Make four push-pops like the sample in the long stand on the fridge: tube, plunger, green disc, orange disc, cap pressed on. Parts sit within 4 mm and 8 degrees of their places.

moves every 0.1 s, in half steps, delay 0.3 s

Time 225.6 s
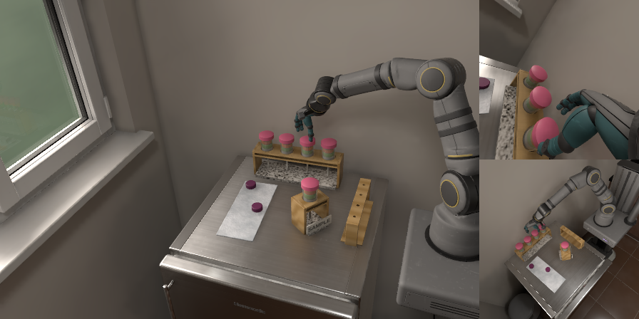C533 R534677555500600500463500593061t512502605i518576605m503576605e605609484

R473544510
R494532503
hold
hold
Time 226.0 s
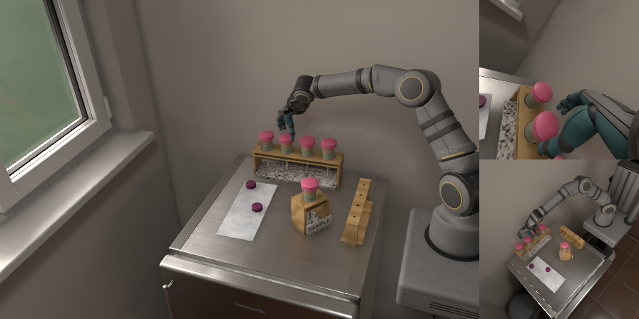C533 R523681560501600500463501593061t512502605i518576605m503576605e597617491

hold
Rt500502500i500498500m500497500
R500500500t500504500i500496500m500495500
R500502500i500496500m500495500
Rt500504500i500496500m500495500
Rt500504500i500495500m500495500
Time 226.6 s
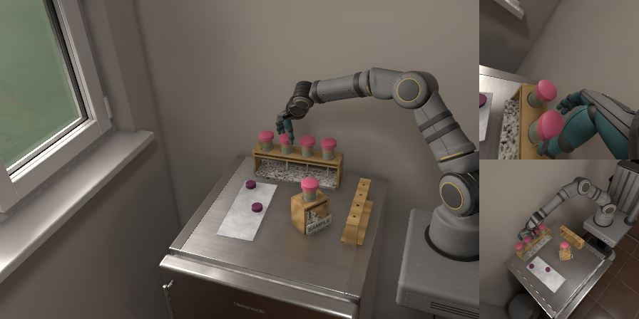C533 R523684560500600500463500593059t512503605i518575605m503575605e597618491

Rt500504500m500495500
Rt500504500i500495500m500495500
R500498500t500499500i500495500m500495500
R500492500i500495500m500500499
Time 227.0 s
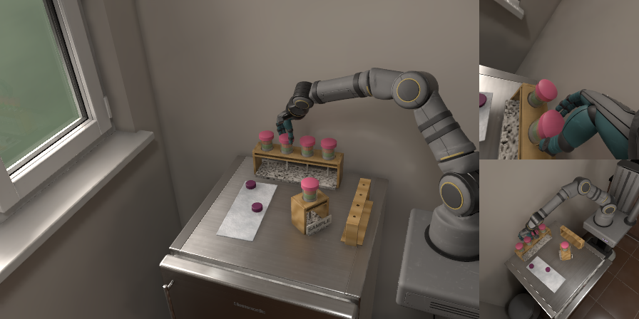C533 R523684560500600500463500593049t513508605i518570605m503568605e597618491

R500486500t500504500i500498500m500499500
Rt501515499i500495499m500497499
R499492502t502523497i500490498m500493499
Rt502523496i500487497m500492498
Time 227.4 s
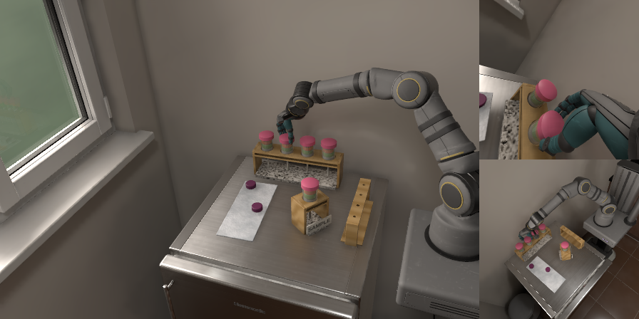C533 R523683560500600500463500593046t512507605i518565606m503566605e597617491

R500498500t501523496i499485497m500490498
Ri499484497
hold
hold
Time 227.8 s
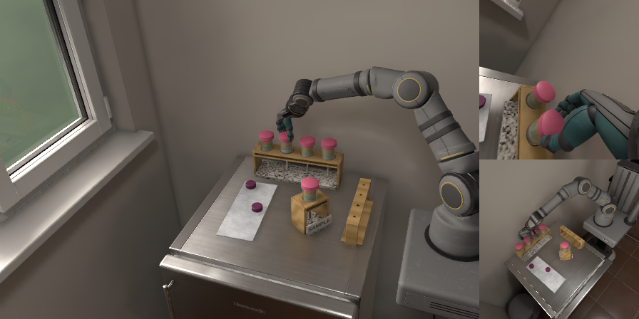C533 R523682560500600500463500593042t513510605i518565605m503565605e597617491

hold
R500508500t501512499i500493499m501495499
R500514500t500501500i499500500m500499500
R500514500t500499500i500501500m500501500
Rt500499500i500502500m500502500
R500502500t500499500i500502500m500502500
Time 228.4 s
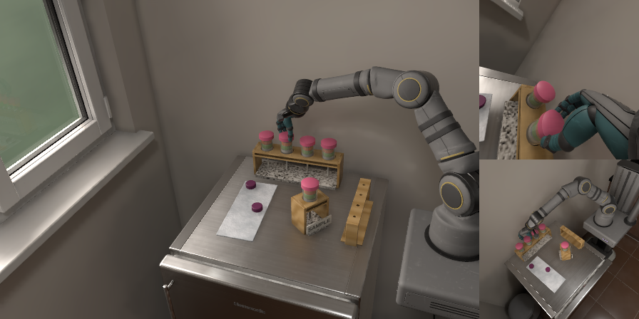C533 R523683560500600500463500593043t513509605i518565605m503565605e597617491

Rt500498500i500503500m500503500
Rt500492500i500508500m500509500
R499496502t500494500i500508500m500509500
R499478502t500497500
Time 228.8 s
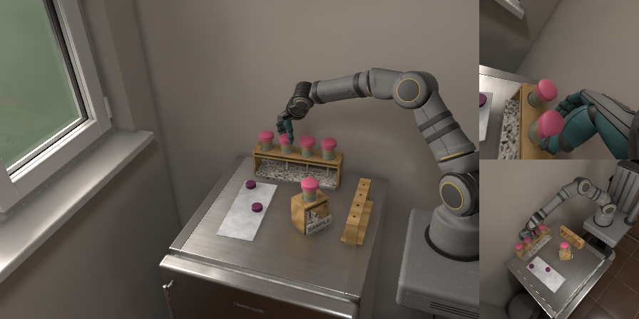C533 R523684560500600500463500593047t513507605i518568605m503567606e597618491

R491458504
R460448516m501501500
R426458526
R411488533
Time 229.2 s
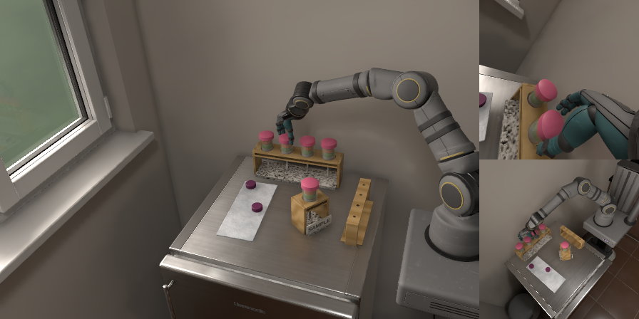C533 R523683560500600500463500593061t513502605i518576605m503576606e597617491

R417520530
R449540519
R476544509
R494530503
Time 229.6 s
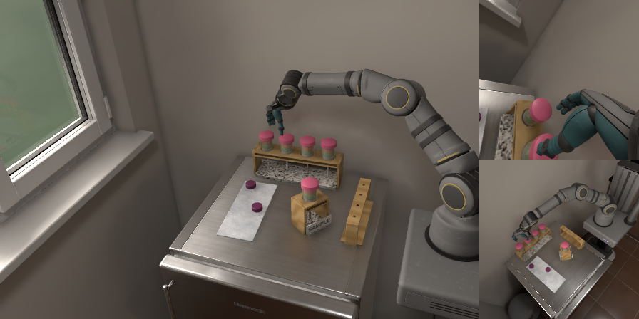C533 R512677564500600499463501593061t513502605i518576605m504576606e585630494

hold
R500504500
hold
hold
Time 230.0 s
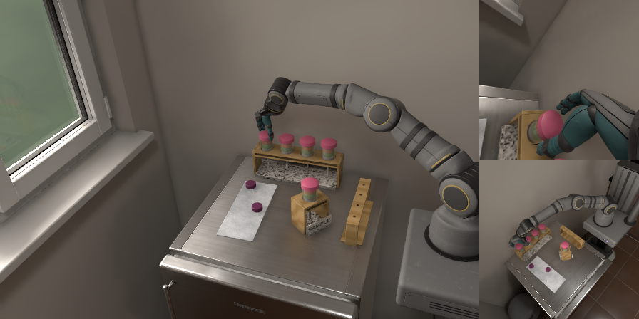C533 R507683566500600500463500593061t513502605i518576605m504576606e582635495

R501500503t500501500i500497500m500497500
R500502504t500503500i500495500m500495500
R500502504i500495500
Rt500503500i500495500m500495500
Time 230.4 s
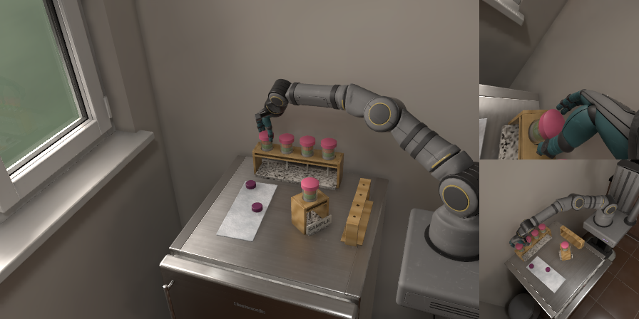C533 R507684566500600500463500593061t513502605i518576605m504576606e582635495

Rt500503500i500495500m500495500
Rt500503500i500495500m500495500
Rt500503500i500495500m500494500
R500498500t500503500i500495500m500494500
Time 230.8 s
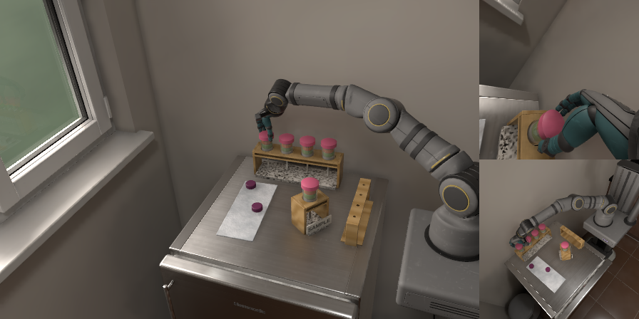C533 R507684566500600500463500593052t513505605i518570605m504570606e582636495

R500492500t500499500i500499500m500494500
R500486500t500504500i500498500m500499499
Rt500514499i500493499m500497499
Rt501523497i500487498m500495498
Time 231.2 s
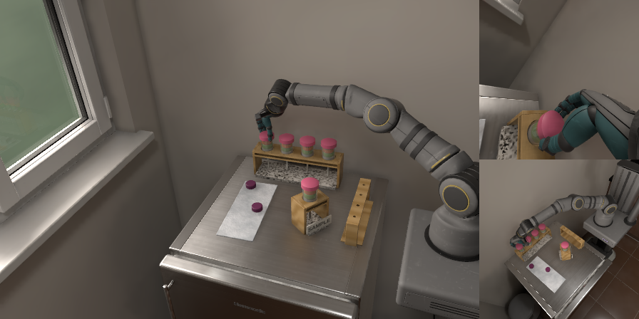C533 R507684567500600500463500593046t513506605i518565605m504565606e581636495

Rt501523497i499487497m500493498
R500498500t501524496i499484497m500490498
hold
Rt501518498i500488498m500492499
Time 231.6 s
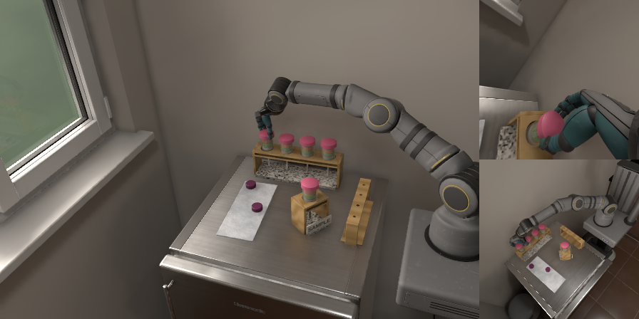C533 R507682566500600500463500593043t513509605i518564605m504565606e581636495

R500504500t500506499i500496499m500498499
R500510500t500499500i500501500m500501500
R500510500t500499500i500502500m500502500
Rt500499500i500502500m500503500
